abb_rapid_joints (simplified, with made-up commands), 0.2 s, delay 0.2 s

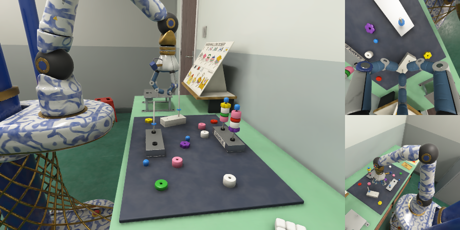R joints 19 15 25 116 -8 50 -102, 444 19 171, -1 0 -100, -37 93 0, 21, tips 0 -19 132, 16 9 132, -16 9 132. Torso joints 506. Base. Camera 361 -712 353, 14 93 -35, 99 -14 2
MoveAbsJ [18.9,15.2,24.6,116.4,-8.1,50.5,-101.6], v10, fine, tool0;
g_MoveTo 21.1;
Set_thumb [0.0,-18.6,132.2];
Set_index [16.1,9.3,132.2];
Set_middle [-16.1,9.0,132.2];
Set_torso [506.3];
Set_base [0.0,0.0,0.0];

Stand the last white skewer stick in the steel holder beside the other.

MoveAbsJ [8.7,24.2,25.1,102.8,-12.0,55.8,-88.8], v300, fine, tool0;
g_MoveTo 21.0;
Set_thumb [0.0,-18.8,132.2];
Set_index [16.3,9.3,132.2];
Set_middle [-16.2,9.1,132.1];
Set_base [0.0,-0.1,0.0];
